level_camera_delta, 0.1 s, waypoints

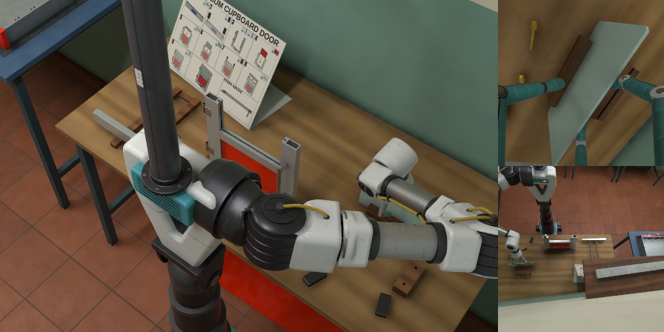R 384 1470 1010, 19 95 24, 59 -30 75, 52, tips 0 -32 199, 28 16 199, -28 16 199. Base. Camera 1569, 0 79 61, 100 0 0

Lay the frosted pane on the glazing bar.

R500500500500500500475t500525496i493496500m507496500 B500500500
